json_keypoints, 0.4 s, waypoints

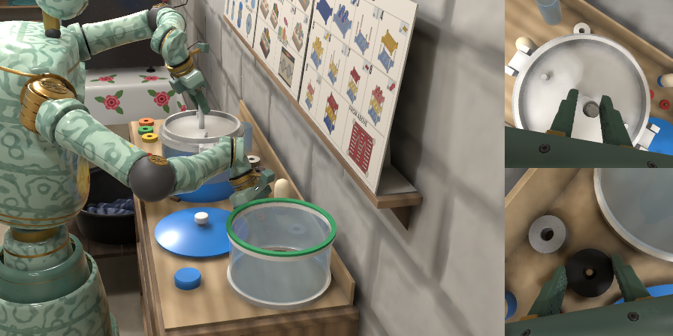R 577 -330 27, 38 -31 -87, -64 -77 -1, 56. L 469 -19 236, 40 14 -90, 33 -94 0, 28. Base. Camera 222 -1633 848, 21 87 -44, 97 -23 2
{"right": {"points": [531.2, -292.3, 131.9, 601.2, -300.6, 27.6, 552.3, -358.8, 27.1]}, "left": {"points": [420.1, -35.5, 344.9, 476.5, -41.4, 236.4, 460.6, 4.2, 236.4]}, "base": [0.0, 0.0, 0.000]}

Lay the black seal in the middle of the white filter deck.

{"right": {"points": [531.3, -292.3, 134.7, 599.7, -302.8, 30.5, 554.4, -356.7, 30.0]}, "left": {"points": [419.8, -35.1, 348.2, 476.9, -41.0, 240.1, 461.0, 4.5, 240.0]}, "base": [0.1, 0.1, 0.000]}
